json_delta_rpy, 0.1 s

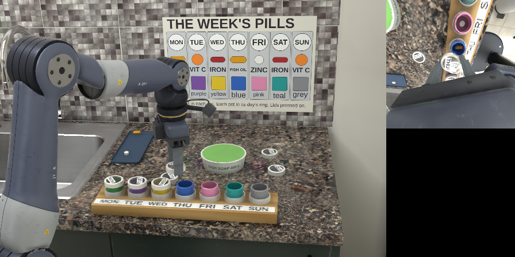R 459 -193 960, 1 0 -100, -88 -47 -1, 45. Base. Camera -657 -502 1535, 90 21 -39, 21 -98 -4

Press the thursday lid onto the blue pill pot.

{"arm": {"position": {"x": -4.2, "y": -6.4, "z": -2.5}, "grip": 0.37}}
